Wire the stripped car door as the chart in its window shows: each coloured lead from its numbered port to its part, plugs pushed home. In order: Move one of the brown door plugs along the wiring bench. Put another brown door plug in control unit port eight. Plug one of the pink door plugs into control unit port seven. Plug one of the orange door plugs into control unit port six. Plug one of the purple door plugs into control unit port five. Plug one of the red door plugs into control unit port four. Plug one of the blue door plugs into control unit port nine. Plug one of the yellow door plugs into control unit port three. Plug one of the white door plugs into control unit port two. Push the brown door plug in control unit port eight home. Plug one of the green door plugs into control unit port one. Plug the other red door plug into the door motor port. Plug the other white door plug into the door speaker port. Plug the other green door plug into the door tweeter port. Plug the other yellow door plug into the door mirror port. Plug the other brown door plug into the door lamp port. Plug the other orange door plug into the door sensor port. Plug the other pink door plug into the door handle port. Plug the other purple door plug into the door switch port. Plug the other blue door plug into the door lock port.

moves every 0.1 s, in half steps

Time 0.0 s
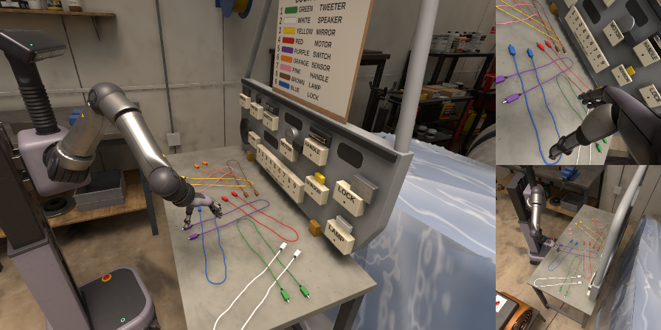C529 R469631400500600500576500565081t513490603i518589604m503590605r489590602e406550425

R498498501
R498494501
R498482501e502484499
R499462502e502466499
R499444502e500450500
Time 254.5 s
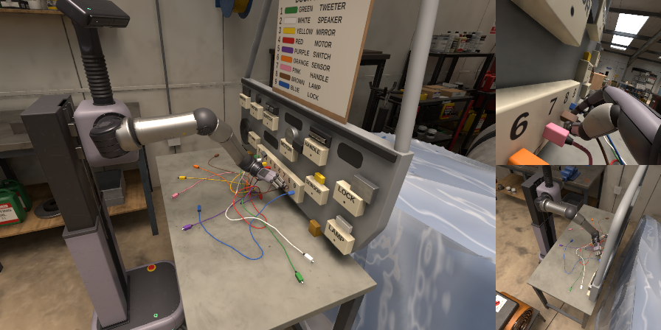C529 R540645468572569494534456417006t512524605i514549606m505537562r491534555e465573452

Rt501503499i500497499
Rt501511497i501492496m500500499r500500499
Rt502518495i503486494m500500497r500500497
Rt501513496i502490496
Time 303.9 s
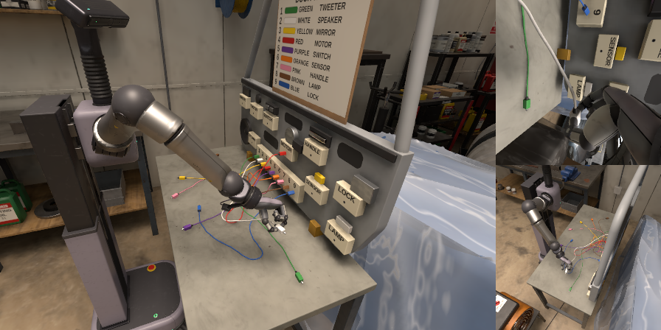C529 R527629389544573447577499564004t515527591i515549592m506538553r492536547e439544391

hold
hold
hold
hold
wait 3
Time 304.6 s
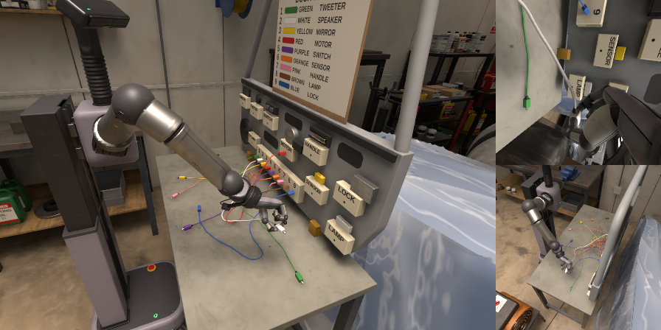C529 R527629389544573447577500564004t515527591i515549592m506538553r492536547e439543391

B497503502
R499498502 B489511508
B478522517
B468532524
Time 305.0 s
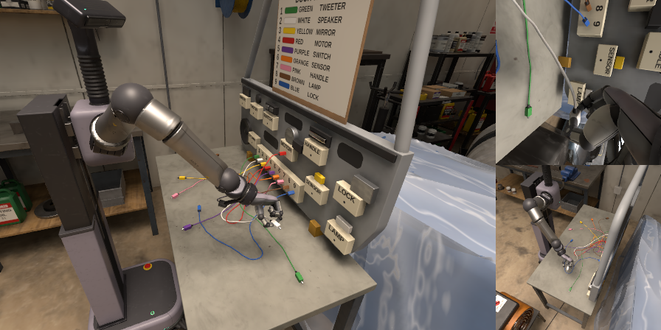C529 R523630397545573449575500566004t515527591i515549592m506538553r492536547e435543395

B461538528
B460539529
B465534527
B474526520
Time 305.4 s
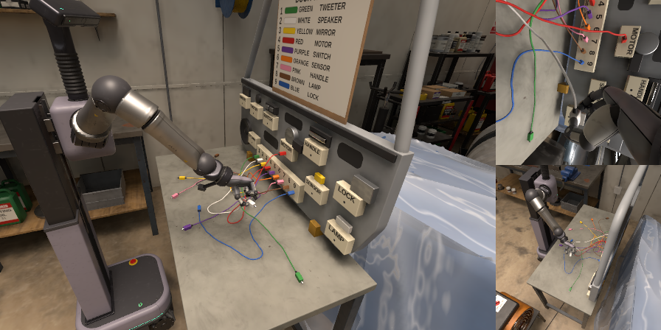C529 R506628418550572452570500572004t515527591i515549592m506538553r492536547e420543409

B485515512
B496508506
B504510509
B509521518
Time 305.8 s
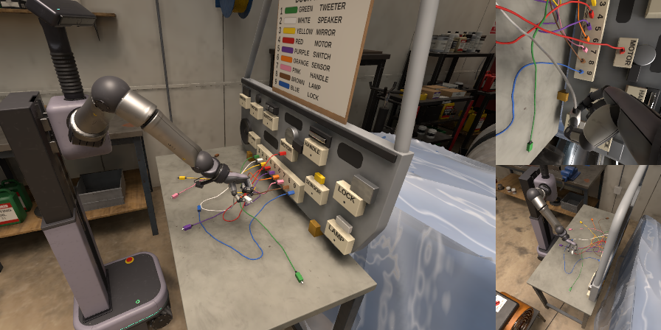C529 R505630425551573454567499574004t515527591i515549592m506538553r492536547e416543414

R499496511 B512535529
B515546537
B517555544
B518560549
